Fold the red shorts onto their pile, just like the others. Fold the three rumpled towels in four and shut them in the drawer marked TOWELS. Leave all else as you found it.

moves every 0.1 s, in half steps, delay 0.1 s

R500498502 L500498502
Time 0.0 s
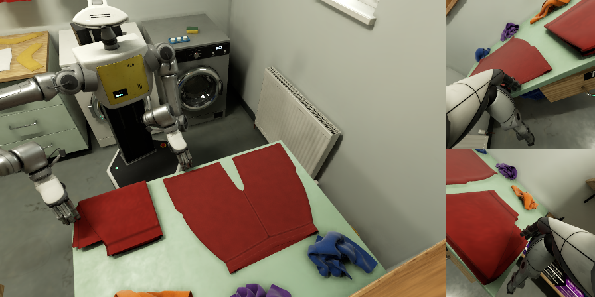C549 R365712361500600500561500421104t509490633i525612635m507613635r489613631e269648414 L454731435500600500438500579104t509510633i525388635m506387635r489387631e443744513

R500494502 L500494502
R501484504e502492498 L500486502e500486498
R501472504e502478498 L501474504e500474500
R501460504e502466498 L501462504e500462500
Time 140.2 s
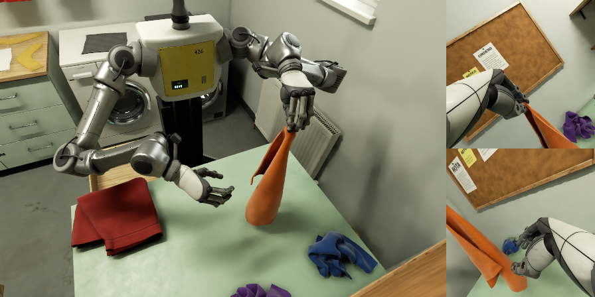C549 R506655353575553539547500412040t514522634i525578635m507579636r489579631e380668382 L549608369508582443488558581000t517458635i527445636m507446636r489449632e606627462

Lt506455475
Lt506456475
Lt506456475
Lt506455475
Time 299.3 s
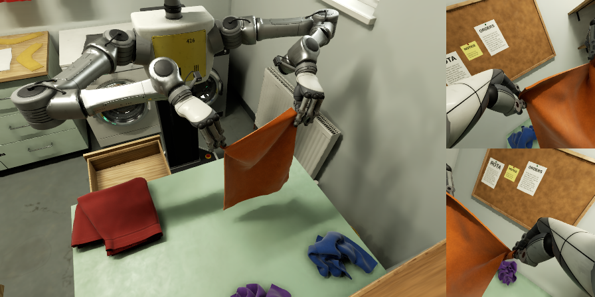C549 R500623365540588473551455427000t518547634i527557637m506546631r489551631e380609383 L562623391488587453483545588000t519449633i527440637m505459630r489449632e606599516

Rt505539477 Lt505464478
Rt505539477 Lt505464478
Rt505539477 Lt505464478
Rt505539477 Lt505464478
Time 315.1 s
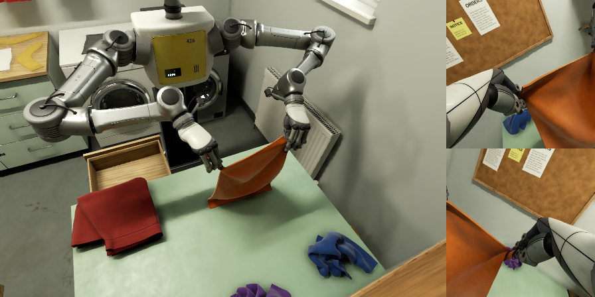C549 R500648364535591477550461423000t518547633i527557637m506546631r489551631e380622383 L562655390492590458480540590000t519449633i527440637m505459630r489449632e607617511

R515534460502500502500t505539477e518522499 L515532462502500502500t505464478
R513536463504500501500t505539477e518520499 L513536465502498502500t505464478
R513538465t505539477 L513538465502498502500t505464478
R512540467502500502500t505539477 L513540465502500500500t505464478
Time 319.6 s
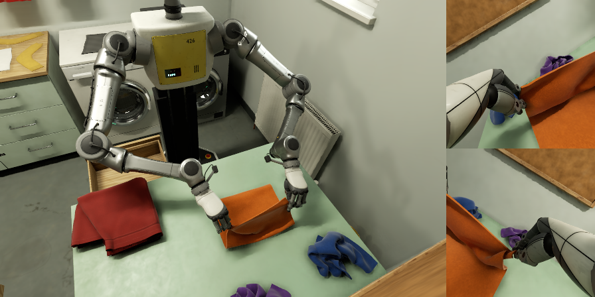C549 R508706343531590468546457423000t518548633i527557637m506547631r489551631e394663394 L573711367502590456477543587000t519449633i527440637m505459630r489449632e590664495

R481526540489500494500t505538477e483540528 L483520538487498496500t505464478
R481526540488500492500t505538477e481538528 L485522536485500497500t505464478
R481526540488500492500t505538477 L485522536485500497500t505464478
R483528540488500492500t505538477 L485524536487500496500t505464477
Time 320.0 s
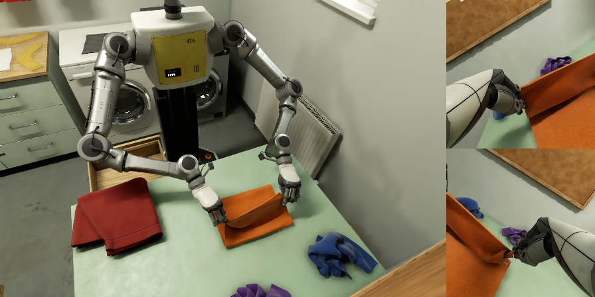C549 R505711351534585460544448427000t518548633i527557637m506547631r489551631e389672400 L570715374505585448478552583000t519449633i527440637m505459630r489449632e586675505

R483528540488500492500t505538477 L487524535487500496500t505464477
R485528538489500494500t505538477 L486524531487502496500t505464477
R486526533491500494500t505538477e489526527 L487524529487500496500t505464477
R489522525493500493500t505538477 L490520524489500498500t505464477
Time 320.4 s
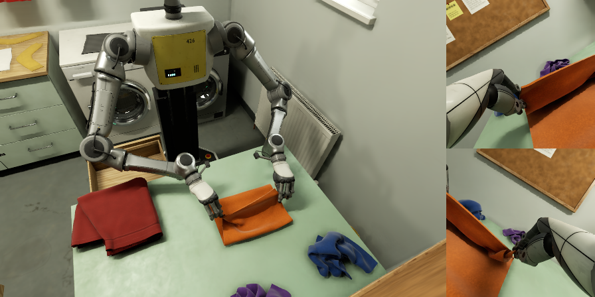C549 R502717359538580453541440432000t518548633i527557637m506547631r489551631e385680407 L568720380507580441479559578000t519449633i527440637m505459630r489449632e578686515

R491514518495500495500t505538477 L491516518492500500500t505464477e463534521
R494508511t505538477 L496508509t505464477e479518508
R497502505t505538477 L497502505t505464477e490508502
Rt505538477 Lt505464477e497502496
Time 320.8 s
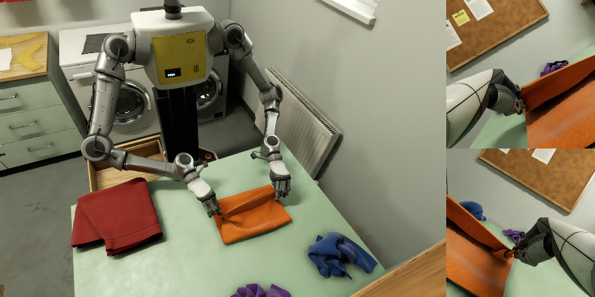C549 R501720363540577450540436434000t518548633i527557637m506547631r489551631e384683410 L567723384508577436480564574000t519449633i527440637m505459630r489449632e570693520

Rt505538477 Lt505464477
Rt505538477 Lt505464477
Rt505538477 Lt505464477
R497494505498494500500t505538477 L498498502t505464477
R495492507498486502500t505538477 L497500507t505464477
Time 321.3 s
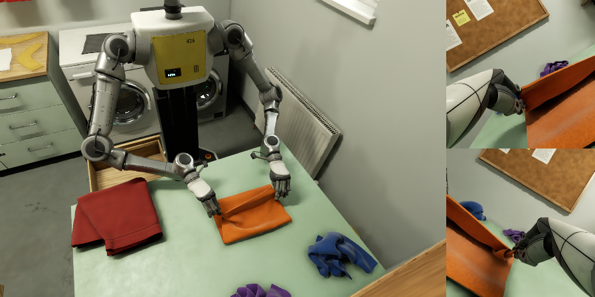C549 R501720363540577450540436434000t518548633i527557637m506547631r489551631e384683410 L566723384508577436480564574000t519449633i527440637m505459630r489449632e570693521

R494490511499478504500t505538477 L496502509t505464477
R492486514501474504500t505539477 L494502511498500498500t505464477
R493484516501470504500t505539477e469460476 L494504513t505464477
R493484516501466504500t505539477 L492504514t505464477
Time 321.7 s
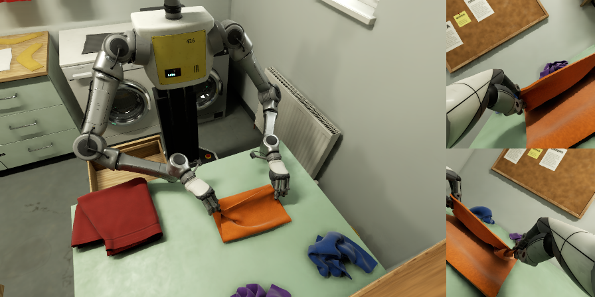C549 R500718365545578456551437442000t518548633i527557637m506546631r489551631e379679408 L566724386508576436480565574000t519449633i527440637m505459630r489449632e569694522

R493486516501464506500t505539477 L494502511t505464477
R492488514501464506500t505539477 L494504511t505464477
R494488513501464506500t505539477 L494504513t505464477
R494488513501464506500t505539477 L494504513498500500500t505464477
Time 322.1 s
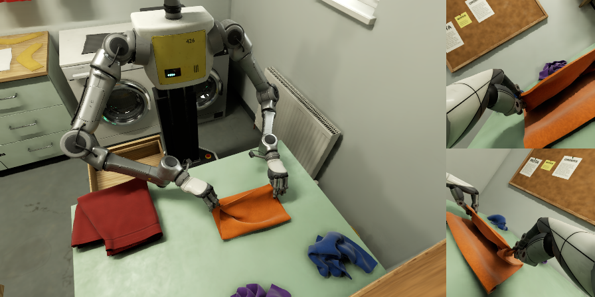C549 R499716369551580468567440456000t518548633i527557637m506547631r489551631e373671404 L565725388508576436480565574000t519449633i527440637m505459630r489449632e567696525

R496486513501462504500t505538477 L496504511t505464477
R496488509501462504500t505539477 L496504511t505464477
R494492509501464506500t505538477 L496502509498500498500t505464477
R494492509501464506500t505538477 L496502509t505464477
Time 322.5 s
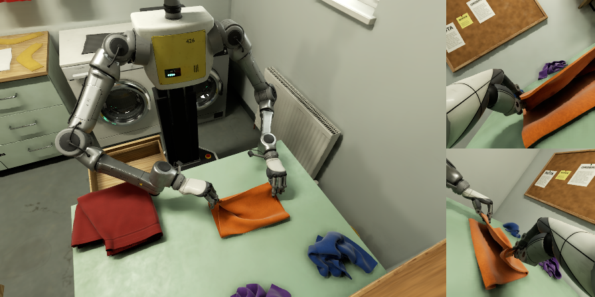C549 R499714371554582482578443475000t518548633i527557637m506547631r489551631e369670404 L564726390508575435480565573000t519449633i527440637m505459630r489449632e565697527

R496492509501464504500t505538477e514530518 L496504511t505464477
R498494509501464504500t505538477e522524510 L496504511t505464477
R497494507501466504500t505537477 L496504509500500498500t505464477
R499492506501466504500t505537477 L498502509t505464477
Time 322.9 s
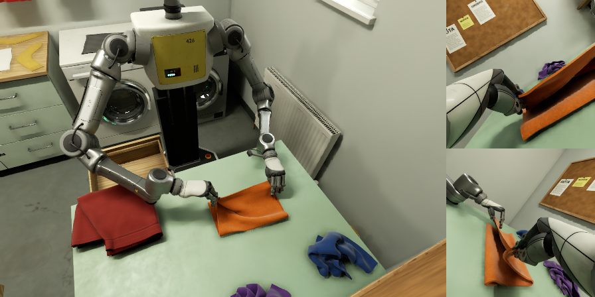C549 R498714374554584496584446496000t518549633i527558637m506547631r489551631e371675407 L563727392509575434481566573000t519449633i527440637m505459630r489449632e562699529

R497494507501464504500t505537477 L498502509t505464477e496502503
R499494506501464504500t505537478 L496502509498498500500t505464477e494502503
R499494504501468504500t505537478 L496502509t505464477e492504502
R499494504499470504500t505537478 L497502507t505464477e490506502
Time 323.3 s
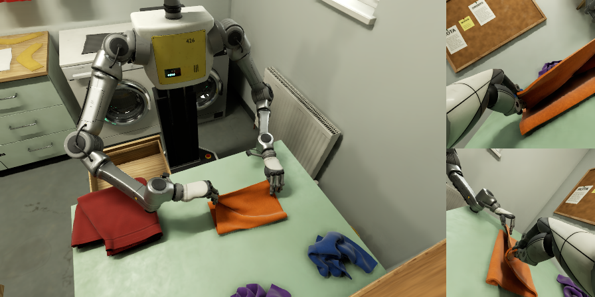C549 R498713375551585510584448517000t518549633i527558637m506547631r489551631e377673404 L563728393510574434481567572000t519449633i527440637m505459630r489449632e561700530

R499496504499476504500t505537478 L497500505500500498500t505464477e492506500
R501498504501482504500t505536478 Lt505464477e494504499
R500498502500490502500t505536478 L499498504t505464477
Rt505536477 Lt505464477
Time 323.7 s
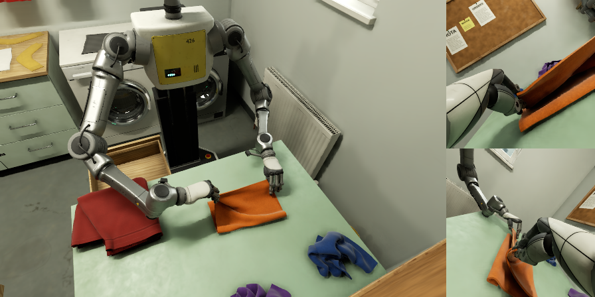C549 R498713376547587517581450530000t518550633i527558637m506547631r489551631e382671401 L563728394511574434481567572000t519449633i527440637m505459630r489449632e559701531

Rt505537478 Lt505464477
Rt505537478 Lt505464477
Rt505536478 Lt505464477
Rt505536477 Lt505464477
Rt505536477 Lt505464477
R498496500502506500500t505537477 L500494498t505464477
R499494496502512500500t505536478 L499488496502500502500t505464477
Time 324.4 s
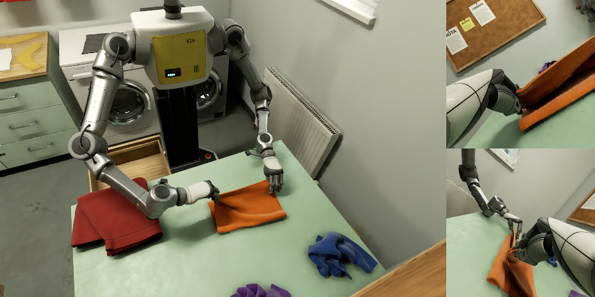C549 R498712376547587517581450531000t519550633i527558637m506547631r489551631e383670400 L563729394511574434481567572000t519449633i527440637m505459630r489449632e559701532

R500492492502520500500t505536478 L499480494t505464477
R504488489502526500500t505536478 L501476494505500503500t505464477
R504482489502530500500t505536478 L501472494507502503500t505464477
R504478487502534502500t505536478 L503466493507502503500t505464477
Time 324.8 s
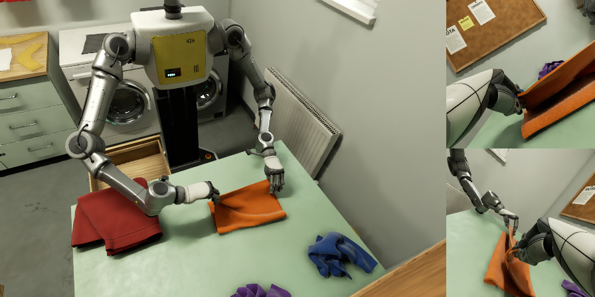C549 R498711374549586513584450519000t518550633i527558637m506547631r489551631e380671401 L563726393509576435480565573000t519449633i527440637m505459630r489449632e565697530

R504476487504534499500t505536478 L501464494507500503500t505464477
R502472489504534499500t505536478 L499462496507500503500t505464477
R502468491502534500500t505536478 L499458496507500503500t505464477
R502464491502536500500t505536478 L499454496507502503500t505464477e548452476
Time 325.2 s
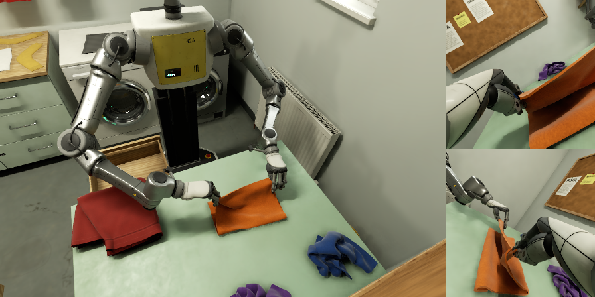C549 R499707370550587503587450497000t519550633i527558637m506547631r489551631e374666400 L563719391507579439479561577000t519449633i527440637m505459630r489449632e576689526

R503464495502534500500t505536478 L499454496507502503500t505464478e546450477
R504462499504534499500t505536478 L500452498507500503500t505464478e542452477
R502458502504534497500t505536478 L500452500507500503500t505464478e537454481
R498456498504534499500t505536478e548344452 L500450500507502503500t505464477e537452481
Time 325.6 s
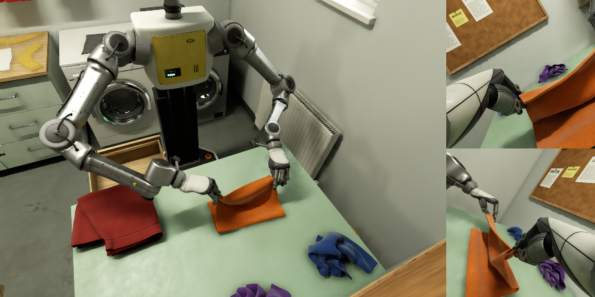C549 R500701368550586493584450478000t519550633i527558637m506547631r489551631e373645390 L563711390505581442479557579000t519449633i527440637m505459630r489449632e585679522

R493458497504532501500t505536478e540388474 L498444500507502505500t505464477e537448481
R492458500505528503500t505536478 L496442503507504505500t505464478e537444481
R494448501505526503500t505536478 L497436505507504505500t505464478e535438483
R496442503507526503500t505536478 L497432505507504505500t505464478e536434485
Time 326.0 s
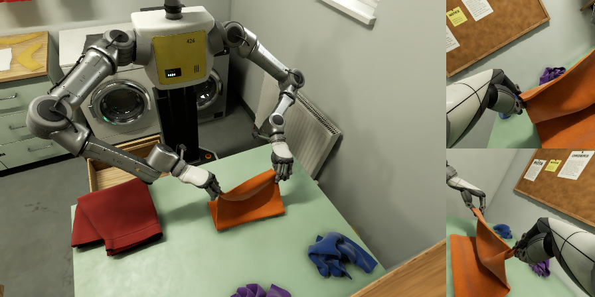C549 R500692367549586485575450457000t519550633i527558637m506547631r489551631e380618383 L563701390502584446478553582000t519449633i527440637m505459630r489449632e592669519

R498436502507526503500t505536478 L497428507507504505500t505464478e534432485
R499432504507526503500t505536478 L497424507507504505500t505464478e532430486
R499428504507526503500t505536478 L496422509507504505500t505464478e530426486
R499428504507524503500t505536478 L494422509507504505500t505464478e526426489
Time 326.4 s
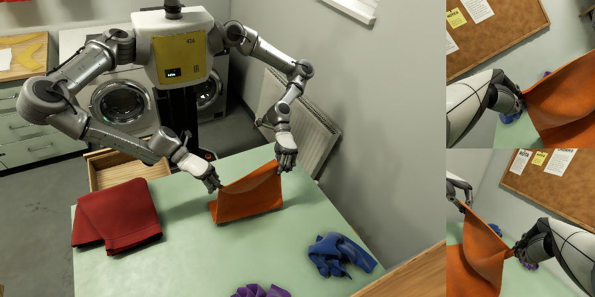C549 R499680367544587480566453442000t519550633i527558637m506547631r489551631e384603383 L562687391498587450479548585000t519449633i528440637m505459630r489449632e599655517

R496430503507524503500t505536478 L494424511507504505500t505464478e523428491
R498432502505524503500t505536478 L496424511507504505500t505464478e519428492
R497434507505516503500t505536478 L494428513505502503500t505464478e515434495
R496434511503508504500t505536478 L492430514504500501500t505464478
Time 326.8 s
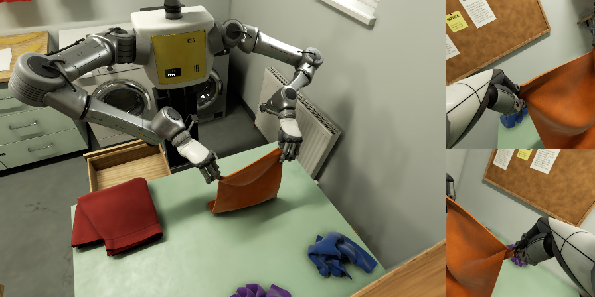C549 R498665367540589477555457429000t519550633i527558637m506547631r489551631e387588385 L561672393494589455480543588000t519448633i528440637m505459630r489449632e604640516

R492434514503504504500t505536478 L489432518504500501500t505464478
R489434518t505536478 L488432521t505464478
R489434525502502502500t505536478e489446525 L489432525502500502500t505465478
R487434529502502502500t505536478e489444529 L489434525504500501500t505465478
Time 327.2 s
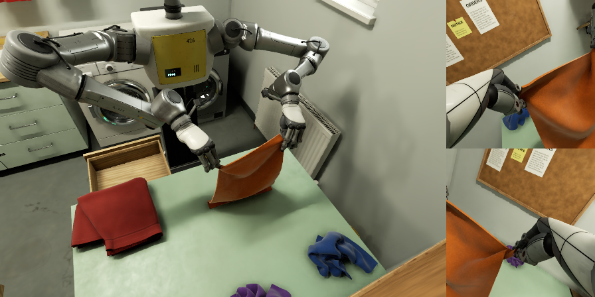C549 R497652368537590477551460424000t519550633i527558637m506547631r489551631e386577389 L560658396492590457480540589000t519448633i528440637m505459630r489449632e606628517

R488438531503502504500t505536478e489446529 L487438527t505465478
R485444529t505536478e489454527 L487444525504500499500t505465478
R486454523502502502500t505536478e492462522 L490454520t505465478
R489466516t505536478 L491466516t505465478
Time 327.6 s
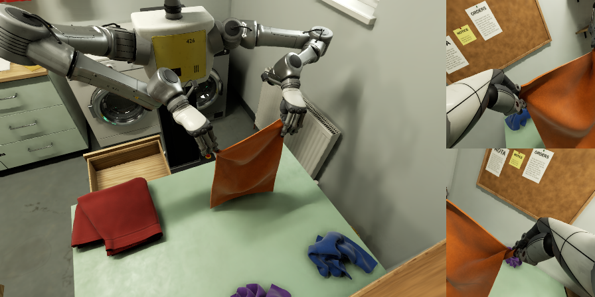C549 R495638375535591478551462423000t519550633i528558637m506547631r489551631e383566395 L558644402491591459479538590000t519448633i528440637m505459630r489449632e607617519

R494482509t505536478 L494480509t505465478
Rt505536478 Lt505465478
Rt505536478 Lt505465478
Rt505536478 Lt505465478
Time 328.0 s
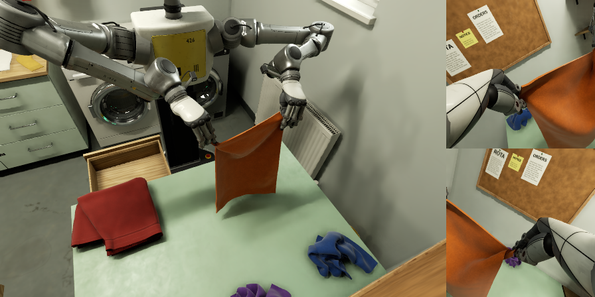C549 R493633377535591479551463422000t519550633i527558637m506547631r489551631e381562397 L557640404492591460479538590000t519448633i528440637m505459630r489449632e607614520

Rt505536478 Lt505465478
Rt505536478 Lt505465478
Rt505536478 Lt505465478
Rt505536478 Lt505465478
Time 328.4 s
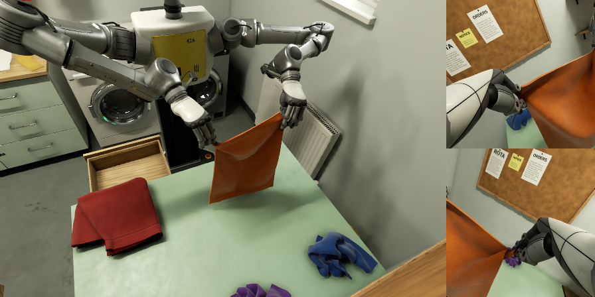C549 R494634377535591479551463422000t519550633i527558637m506547631r489551631e381562397 L557640404492591460479538590000t519448633i528440637m505459630r489449632e607613520

Rt505536478 Lt505465478
Rt505536478 Lt505465478
Rt505536478 Lt505465478
Rt505536478 Lt505465478
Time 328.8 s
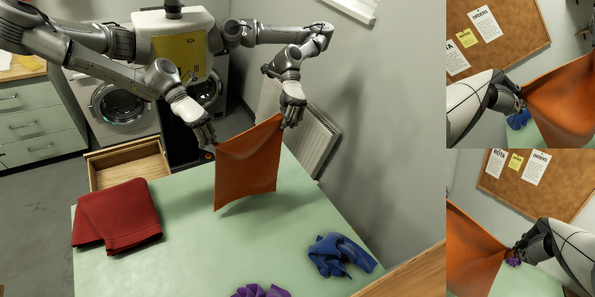C549 R494634377535591479551463422000t519550633i528558637m506547631r489551631e381562397 L557640404492591460479538590000t519448633i528440637m505459630r489449632e607614520

Rt505536478 Lt505465478
Rt505536478 Lt505465478
Rt505536478 Lt505465478
Rt505536478 Lt505465478
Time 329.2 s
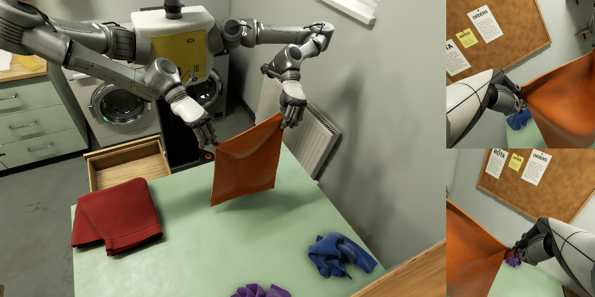C549 R494634377535591479551463422000t519550633i527558637m506547631r489551631e381562397 L557640404492591460479538590000t519448633i528440637m505459630r489449632e607614520

Rt505536478 Lt505465478
Rt505536478 Lt505465478
Rt505536478 Lt505465478
Rt505536478 Lt505465478
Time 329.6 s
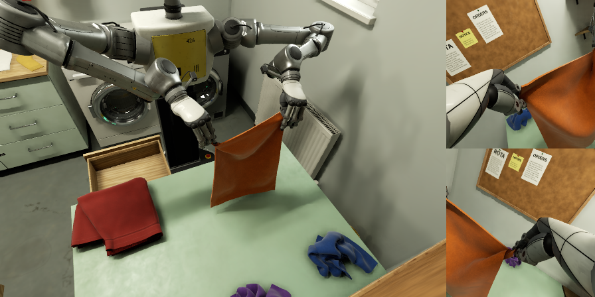C549 R494634377535591479551463422000t519550633i528558637m506547631r489551631e381562397 L557640404492591460479538590000t519448633i528440637m505459630r489449632e607614520

Rt505536478 Lt505465478
Rt505536478 Lt505465478
Rt505536478 Lt505465478
Rt505536478 Lt505465478
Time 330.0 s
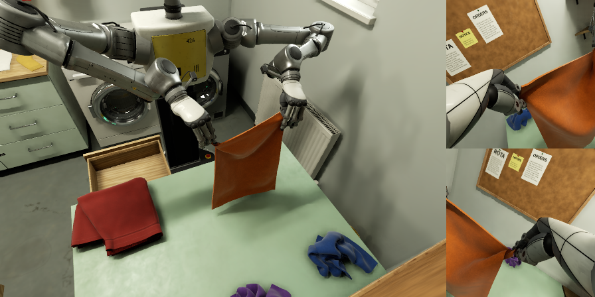C549 R494634377535591479551463422000t519550633i528558637m506547631r489551631e381562397 L557640404492591460479538590000t519448633i528440637m505459630r489449632e607614520

Rt505536478 Lt505465478
Rt505536478 Lt505465478
Rt505536478 Lt505465478
Rt505536478 Lt505465478
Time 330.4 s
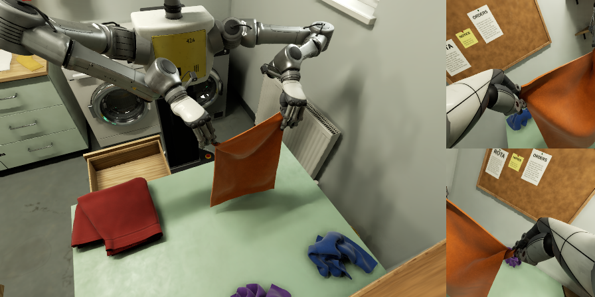C549 R494634377535591479551463422000t519550633i528558637m506547631r489551631e381562397 L557640404492591460479538590000t519448633i528440637m505459630r489449632e607614520

Rt505536478 Lt505465478
Rt505536478 Lt505465478
Rt505536478 Lt505465478
Rt505536478 Lt505465478
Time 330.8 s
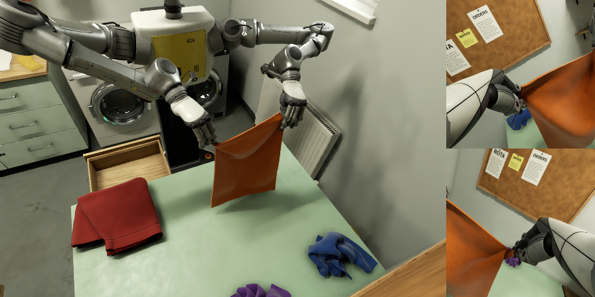C549 R494634377535591479551463422000t519550633i528558637m506547631r489551631e381562397 L557640404492591460479538590000t519448633i528440637m505459630r489449632e607614520

Rt505536478 Lt505465478
Rt505536478 Lt505465478
Rt505536478 Lt505465478
Rt505536478 Lt505465478 B494500500
Rt505536478 Lt505465478 B482500500
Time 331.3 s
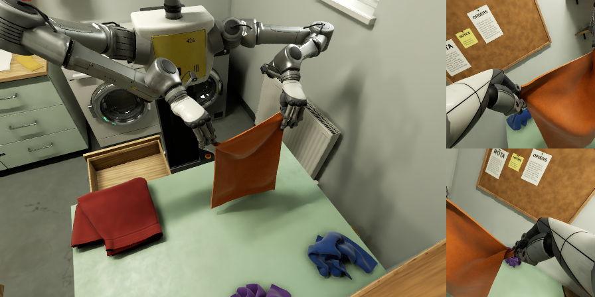C549 R494634377535591479551463422000t519550633i528558637m506547631r489551631e381562397 L557640404492591460479538590000t519448633i528440637m505459630r489449632e607614520

Rt505536478 L495496507500500500500t505465478 B468500501
R492490514t505536478 Lt505465478 B457500501
Rt505536478 Lt505465478 B447500501
Rt505536478 L497496505t505465478 B440500501
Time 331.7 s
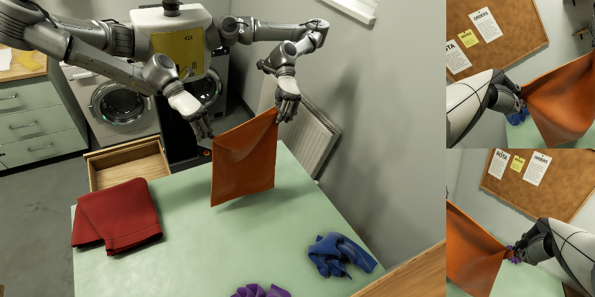C549 R491634384535592479551463422000t519550633i528558637m506547631r489551631e377562408 L554640412491591461479537591000t519448633i528440637m505459630r489449632e603613532

Rt505536478 Lt505465478 B436499501
Rt505536478 Lt505465478 B434499501
Rt505536478 Lt505465478 B435500501
Rt505536478 Lt505465478 B439500501
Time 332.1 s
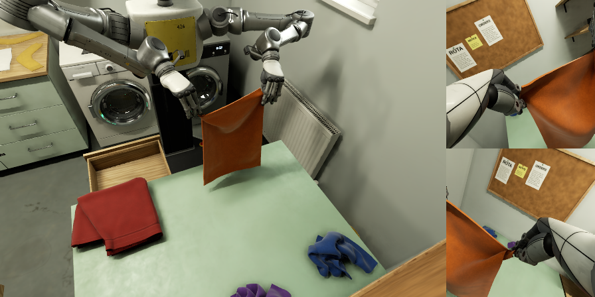C549 R480633412535591479551463423000t519550633i528558637m506547631r489551631e367562431 L543640439492591460479537590000t519448633i528440637m505459630r489449632e593613555

Rt505536478 Lt505465478 B446500501
Rt505536478 Lt505465478 B455500501
Rt505536478 Lt505465478 B466500500
Rt505536478 Lt505465478 B479500500
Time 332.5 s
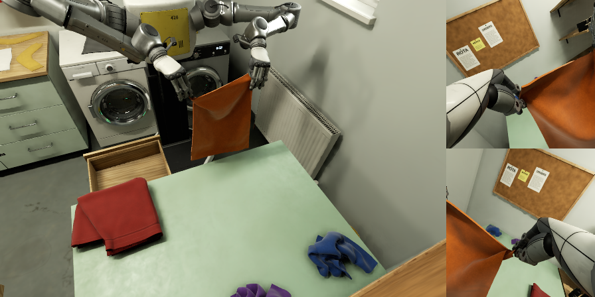C549 R471633434535591479551462423000t519550633i528558637m506547631r489551631e359562452 L534639461492591460479538590000t519448633i528440637m505459630r489449632e584614577

Rt505536478 Lt505465478
Rt505536478 Lt505465478
Rt505536478 Lt505465478
Rt505536478 Lt505465478
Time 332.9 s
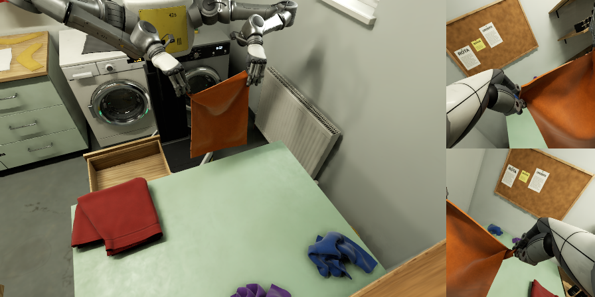C549 R469633438535591479551462423000t519550633i528558637m506547631r489551631e357563457 L532640466492591460479538590000t519448633i528440637m505459630r489449632e582614581

Rt505536478 L494494509500500500500t505465478
Rt505536478 Lt505465478
Rt505536478 Lt505465478
Rt505536478 Lt505465478
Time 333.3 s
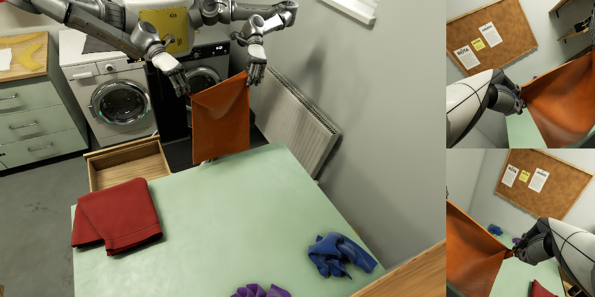C549 R469633438535591479551463423000t519550633i528558637m506547631r489551631e357562457 L532640466492591460479537590000t519448633i528440637m505459630r489449632e582613582

Rt505536478 Lt505465478
Rt505536478 Lt505465478
Rt505536478 Lt505465478
Rt505536478 Lt505465478
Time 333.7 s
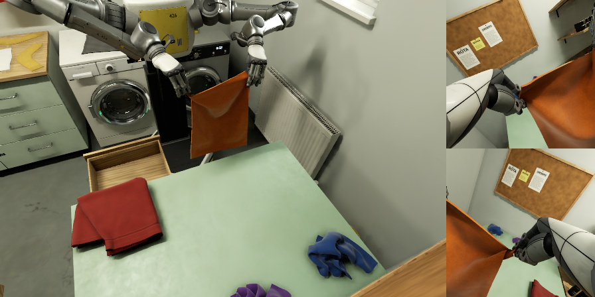C549 R469634437535591479551463423000t519550633i528558637m506547631r489551631e357562457 L532640465491591460479537590000t519448633i528440637m505459630r489449632e582613581

Rt505536478 Lt505465478
Rt505536478 Lt505465478
Rt505536478 Lt505465478
Rt505536478 Lt505465478
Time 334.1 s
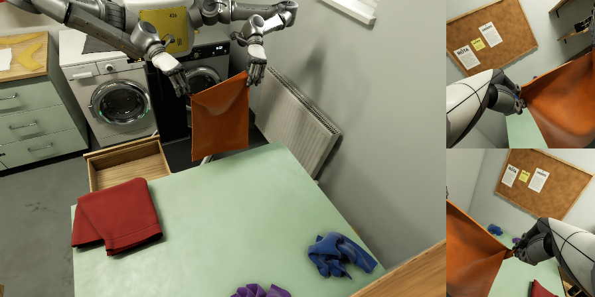C549 R469633438535591479551463423000t519550633i528558637m506547631r489551631e357562457 L532640465492591460479537590000t519448633i528440637m505459630r489449632e582613582

Rt505536478 Lt505465478
R496504503t505536478 L496502503t505465478
R496514503t505536478 L496514503t505465478
R494530503t505536478 L496530503t505465478
